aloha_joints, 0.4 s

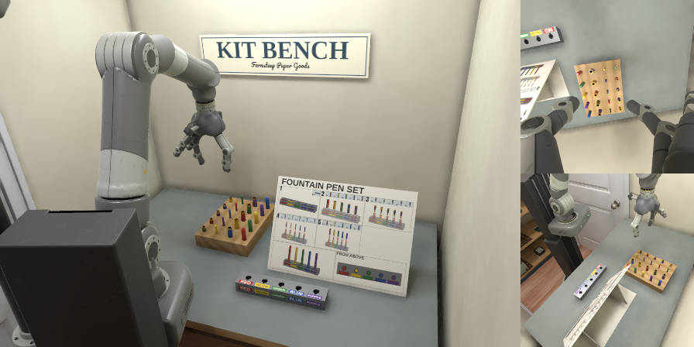R joints 9 18 0 97 -20 76 -91, 586 -79 312, 1 2 -100, 50 87 2, 83, tips 0 -61 176, 30 125 157, 0 45 178, -30 125 156. Torso joints 798. Base. Camera -603 -364 875, 89 10 -45, 8 -100 -6
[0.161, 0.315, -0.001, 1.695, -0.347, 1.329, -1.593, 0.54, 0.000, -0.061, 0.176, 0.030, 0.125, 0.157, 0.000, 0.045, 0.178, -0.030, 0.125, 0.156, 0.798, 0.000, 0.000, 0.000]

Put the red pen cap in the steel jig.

[0.161, 0.410, -0.056, 1.709, -0.249, 1.167, -1.299, 0.35, 0.000, -0.045, 0.176, 0.030, 0.125, 0.157, 0.000, 0.030, 0.178, -0.030, 0.125, 0.157, 0.798, 0.000, 0.000, 0.000]
